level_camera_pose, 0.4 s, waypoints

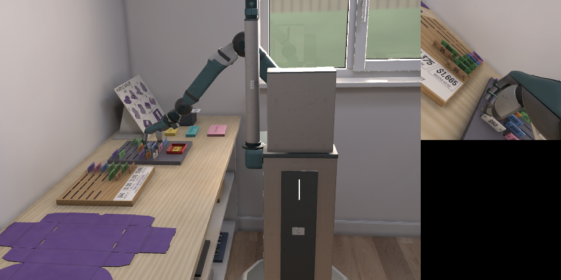R -277 624 1823, -17 98 3, -97 -18 15, 10, tips 15 34 124, 24 59 125, 7 59 125. Base. Camera 698, -1 31 95, 100 4 0
R431656706483598503403482515010t500500500i500500500m500500500 B500500500

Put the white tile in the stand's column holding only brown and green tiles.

Ri501501501 B557500500
